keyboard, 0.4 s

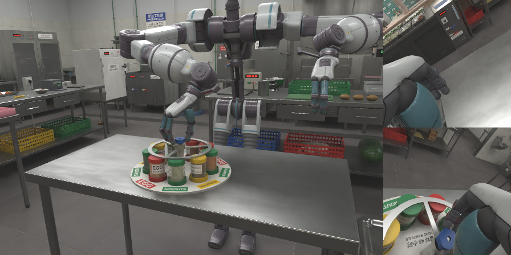R -54 314 1040, 0 100 0, -92 0 -39, 39, tips 19 26 153, 29 86 155, 5 85 154. L 430 197 999, 0 100 0, 38 0 92, 75, tips 21 -11 153, 30 -105 155, 6 -106 155. Base. Camera 445, -1 25 97, 100 3 0

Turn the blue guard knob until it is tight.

R> q42 z12 thumb 1 -1 1 index 0 2 1 middle 1 5 0
